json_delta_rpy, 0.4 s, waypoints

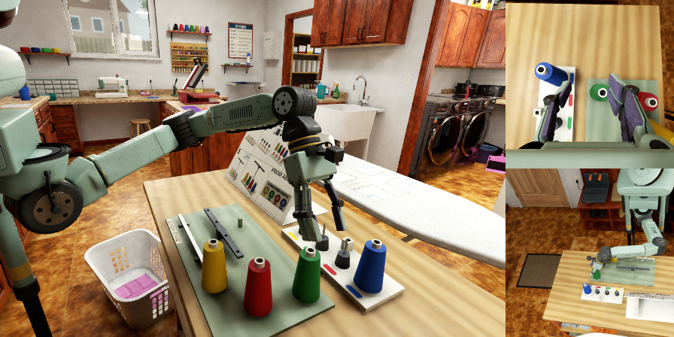R 709 -308 165, 3 -50 -86, -100 -4 -1, 62. Base. Camera 383 -638 448, 42 83 -36, 89 -45 2

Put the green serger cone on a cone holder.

{"arm": {"position": {"x": -28.0, "y": 9.5, "z": -9.6}, "rotation": {"roll": -0.2, "pitch": 0.7, "yaw": 0.2}}, "base": {"forward": -0.2, "left": 0.1, "turn_left": 0.0}}
